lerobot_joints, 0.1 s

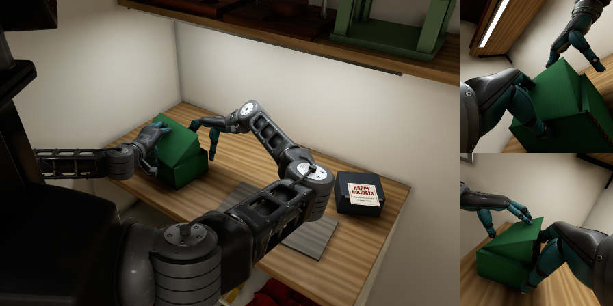R joints 73 44 -77 67 129 -49 -42, 668 -181 103, -5 45 -89, 66 69 31, 96, tips 15 -12 123, 21 107 124, 4 107 125, -13 107 121. L joints 73 19 -93 94 -5 -61 88, 649 -65 105, 62 -12 -77, -74 22 -63, 96, tips 16 11 122, 21 -107 124, 4 -106 125, -12 -107 122. Torso joints 426. Base. Camera -278 -326 778, 80 4 -60, 5 -100 0
{"right_j1.pos": 72.9, "right_j2.pos": 43.9, "right_j3.pos": -77.1, "right_j4.pos": 66.8, "right_j5.pos": 128.7, "right_j6.pos": -49.4, "right_j7.pos": -41.8, "right_grip.pos": 100, "right_thumb_x.pos": 14.7, "right_thumb_y.pos": -12.4, "right_thumb_z.pos": 122.9, "right_index_x.pos": 21.3, "right_index_y.pos": 107.1, "right_index_z.pos": 123.6, "right_middle_x.pos": 3.9, "right_middle_y.pos": 106.5, "right_middle_z.pos": 125.4, "right_ring_x.pos": -12.6, "right_ring_y.pos": 106.9, "right_ring_z.pos": 121.4, "left_j1.pos": 73.0, "left_j2.pos": 19.3, "left_j3.pos": -93.2, "left_j4.pos": 93.9, "left_j5.pos": -5.2, "left_j6.pos": -61.3, "left_j7.pos": 88.4, "left_grip.pos": 100, "left_thumb_x.pos": 15.6, "left_thumb_y.pos": 11.4, "left_thumb_z.pos": 122.4, "left_index_x.pos": 21.2, "left_index_y.pos": -107.4, "left_index_z.pos": 123.6, "left_middle_x.pos": 4.0, "left_middle_y.pos": -106.2, "left_middle_z.pos": 125.2, "left_ring_x.pos": -12.2, "left_ring_y.pos": -107.1, "left_ring_z.pos": 122.0, "t1.pos": 426.3, "forward.pos": 0.0, "left.pos": 0.0, "turn_left.pos": 0.0}

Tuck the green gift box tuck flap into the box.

{"right_j1.pos": 72.1, "right_j2.pos": 41.3, "right_j3.pos": -75.5, "right_j4.pos": 60.6, "right_j5.pos": 131.1, "right_j6.pos": -53.4, "right_j7.pos": -44.4, "right_grip.pos": 100, "right_thumb_x.pos": 14.7, "right_thumb_y.pos": -12.5, "right_thumb_z.pos": 123.4, "right_index_x.pos": 24.5, "right_index_y.pos": 110.6, "right_index_z.pos": 122.0, "right_middle_x.pos": 4.0, "right_middle_y.pos": 105.6, "right_middle_z.pos": 125.4, "right_ring_x.pos": -13.1, "right_ring_y.pos": 106.3, "right_ring_z.pos": 122.1, "left_j1.pos": 75.0, "left_j2.pos": 17.9, "left_j3.pos": -92.3, "left_j4.pos": 91.0, "left_j5.pos": 5.2, "left_j6.pos": -60.0, "left_j7.pos": 82.5, "left_grip.pos": 91, "left_thumb_x.pos": 18.7, "left_thumb_y.pos": 7.6, "left_thumb_z.pos": 123.3, "left_index_x.pos": 21.6, "left_index_y.pos": -106.4, "left_index_z.pos": 123.8, "left_middle_x.pos": 4.3, "left_middle_y.pos": -106.0, "left_middle_z.pos": 124.8, "left_ring_x.pos": -12.5, "left_ring_y.pos": -106.3, "left_ring_z.pos": 121.2, "t1.pos": 426.6, "forward.pos": 0.0, "left.pos": 0.0, "turn_left.pos": 0.0}
